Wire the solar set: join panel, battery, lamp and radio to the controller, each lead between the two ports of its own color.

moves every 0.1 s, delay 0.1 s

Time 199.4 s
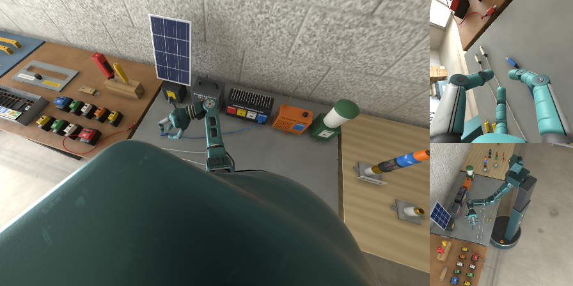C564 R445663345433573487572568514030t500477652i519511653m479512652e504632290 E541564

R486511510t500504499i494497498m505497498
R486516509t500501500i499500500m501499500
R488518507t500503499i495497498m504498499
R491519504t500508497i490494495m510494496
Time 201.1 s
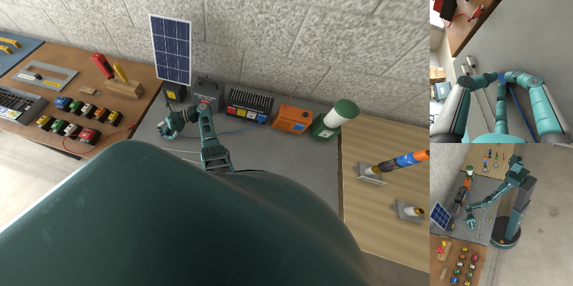C564 R438675349433573487572568514011t500486651i512507651m488507651e500627296 E541564

hold
Rt500504498m514492491
R500500500i485492491m515492491
hold
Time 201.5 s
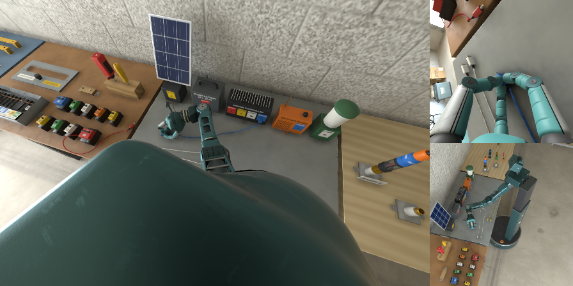C564 R438675349433573487572568514003t500495647i510506650m489506650e500627296 E541564

R500501500
Ri485492491m515492491
Ri485492491m515492491
Rt500501500i485492491m515492491
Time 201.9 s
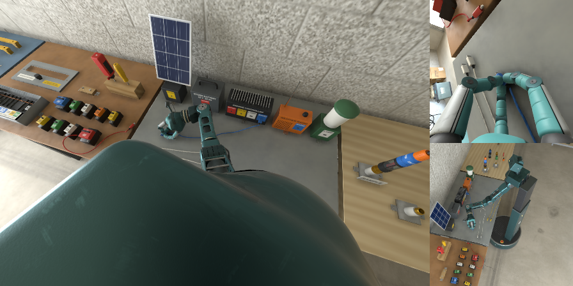C564 R438675349433573487572569514003t500495647i510506650m489506650e500627297 E541564

R500498500i485492491m515492491
R500495500i485492491m515493491
R500492500i485493491m515493491
R500490499i485493491m515493491
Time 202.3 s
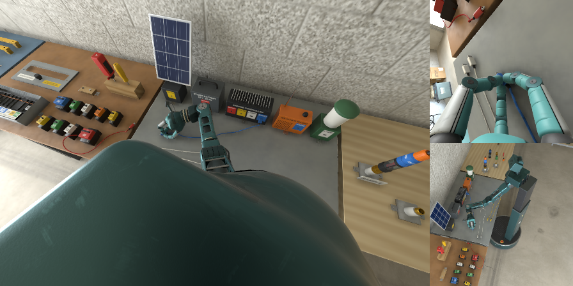C564 R438674349433573487572568514003t500495648i510506650m489506650e501627296 E541564

R500486500i485493491m515493491
R500485500i485493491m515493491
R500490500i484493491m516493491
R500496500i484493491m516493491
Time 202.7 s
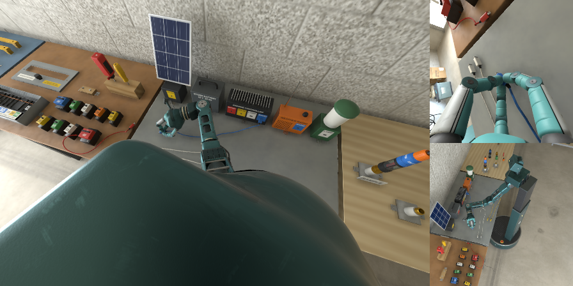C564 R438669349433573487572568514003t500495648i510506650m489506650e501628295 E541564

Ri484493491m516493491
Ri484493491m516493491
R501499500t500504498i481492488m519492488
R504491500500501500500t500509494i475488482m525488482
R509483500500503501500t500509494i474488481m526488481
